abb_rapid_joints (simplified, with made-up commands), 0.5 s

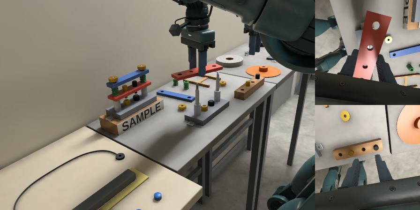R joints 113 68 -118 129 -87 80 59, 348 -270 151, 0 0 -100, -1 -100 0, 33. L joints 113 24 -112 112 -75 72 -32, 384 59 173, 0 1 -100, 92 -39 -1, 39. Torso joints 442. Base. Camera -59 717 456, 61 -65 -45, -75 -66 -7
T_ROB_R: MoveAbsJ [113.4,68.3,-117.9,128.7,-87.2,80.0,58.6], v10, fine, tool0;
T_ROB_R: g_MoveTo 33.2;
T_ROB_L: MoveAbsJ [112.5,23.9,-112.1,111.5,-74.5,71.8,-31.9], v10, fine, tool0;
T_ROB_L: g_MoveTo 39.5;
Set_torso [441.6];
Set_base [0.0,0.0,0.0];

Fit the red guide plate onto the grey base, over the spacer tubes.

T_ROB_R: MoveAbsJ [113.4,68.3,-118.0,128.7,-87.3,80.0,58.6], v10, fine, tool0;
T_ROB_R: g_MoveTo 33.7;
T_ROB_L: MoveAbsJ [111.7,14.7,-112.1,106.9,-73.2,69.2,-5.2], v150, fine, tool0;
T_ROB_L: g_MoveTo 0.0;
